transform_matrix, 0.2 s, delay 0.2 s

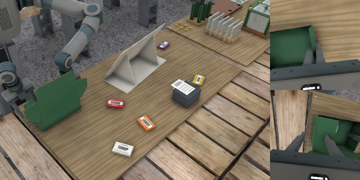R 607 -135 104, 0 13 -99, -1 99 13, 77. L 606 102 21, 2 0 -100, 0 100 0, 9. Base. Camera 1599 -425 1083, -51 53 -68, 71 71 2
right matrix: -1.000 -0.006 -0.001 0.607 -0.006 0.991 0.131 -0.135 0.000 0.131 -0.991 0.104; gripper: 0.077
left matrix: -1.000 -0.002 0.017 0.606 -0.002 1.000 0.003 0.102 -0.017 0.003 -1.000 0.021; gripper: 0.009
base: 0.000 0.000 0.000

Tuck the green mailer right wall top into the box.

right matrix: -1.000 -0.005 0.002 0.607 -0.005 1.000 -0.003 -0.124 -0.002 -0.003 -1.000 0.066; gripper: 0.074
left matrix: -1.000 -0.004 0.010 0.606 -0.004 1.000 0.002 0.101 -0.010 0.002 -1.000 0.020; gripper: 0.000
base: 0.000 0.000 0.001
